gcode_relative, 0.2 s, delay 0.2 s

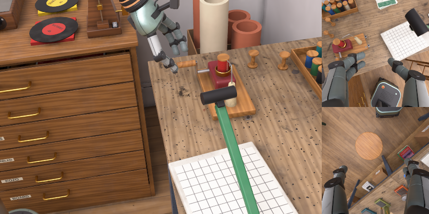R 656 -237 1163, 0 0 -100, 0 100 0, 126, tips 0 -75 146, 12 74 147, -12 74 147. L 487 413 1104, 43 23 -87, 40 -92 -5, 52, tips 0 38 146, 12 -31 147, -12 -31 147. Camera 951 -201 1624, -49 57 -66, 80 60 -7

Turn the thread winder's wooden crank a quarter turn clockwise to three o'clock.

T2 G91 G1 X-24.1 Y31.8 Z-23.1 A1.6 B0.7 C4.9 S46.3
